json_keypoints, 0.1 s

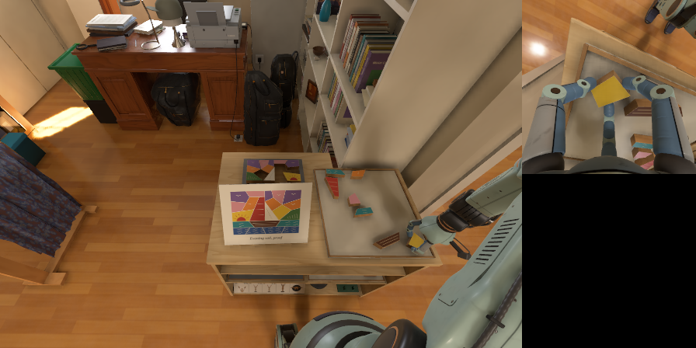R 317 -344 33, 1 1 -100, 14 99 1, 44, tips 0 -30 147, 26 15 147, -26 15 147. Base. Camera 43 209 798, 60 -1 -80, -1 -100 0
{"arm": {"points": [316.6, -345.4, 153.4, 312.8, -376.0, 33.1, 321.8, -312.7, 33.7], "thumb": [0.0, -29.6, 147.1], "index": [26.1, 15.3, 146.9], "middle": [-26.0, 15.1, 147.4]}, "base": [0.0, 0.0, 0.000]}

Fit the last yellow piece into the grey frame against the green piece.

{"arm": {"points": [316.6, -345.4, 155.8, 314.0, -367.5, 35.5, 320.6, -321.1, 36.0], "thumb": [0.0, -22.5, 144.1], "index": [17.0, 10.3, 143.9], "middle": [-15.9, 9.1, 143.4]}, "base": [0.0, 0.2, 0.000]}
